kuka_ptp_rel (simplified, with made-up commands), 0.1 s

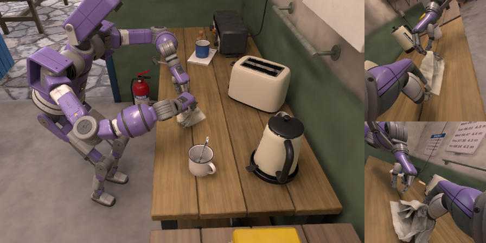R joints 98 35 -56 77 112 -55 -41, 616 -35 947, 4 49 -87, 37 80 47, 0, tips 17 43 122, 21 59 125, 4 57 124, -12 53 122. L joints 110 47 -73 113 65 -67 33, 544 83 927, 4 -2 -100, -83 56 -5, 14, tips 15 -27 124, 15 -67 126, 6 -44 75, -10 -40 66. Torso joints 340. Camera 905 -933 1691, -25 71 -66, 95 32 -2

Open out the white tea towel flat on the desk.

L: PTP_REL {A1 -0.13, A2 -0.24, A3 -0.09, A4 -0.20, A5 -0.23, A6 0.09, A7 0.06}
L: GRIP(13.5)
